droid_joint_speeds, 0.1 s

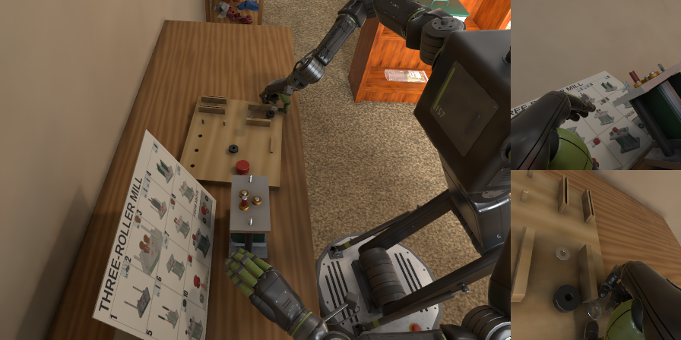R joints 72 81 -105 117 29 -65 103, 398 -437 18, 0 -1 -100, 73 -69 1, 18, tips 17 24 106, 17 70 107, 6 43 74, -10 40 66, -21 39 60. L joints 27 39 -26 72 138 -46 -89, 581 206 107, 44 -67 -60, -42 44 -80, 96, tips 15 12 123, 21 -106 124, 4 -106 125, -13 -107 122, -28 -104 102. Torso joints 443. Base. Camera 667 555 839, -14 -65 -74, -99 16 5

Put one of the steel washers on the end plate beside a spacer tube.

[0.00, 0.01, 0.00, 0.00, 0.00, 0.01, -0.01, 0.87, 0.004, 0.026, -0.001, 0.007, -0.020, 0.004, 0.000, 0.000, 0.000, 0.000, 0.000, 0.000, 0.000, 0.000, 0.000, 0.00, 0.00, 0.00, -0.01, 0.00, 0.00, 0.00, 0.00, 0.000, 0.000, 0.000, 0.000, 0.000, 0.000, 0.000, 0.000, 0.000, 0.000, 0.000, 0.000, 0.000, 0.000, 0.000, 0.000, 0.000, 0.000, 0.00]
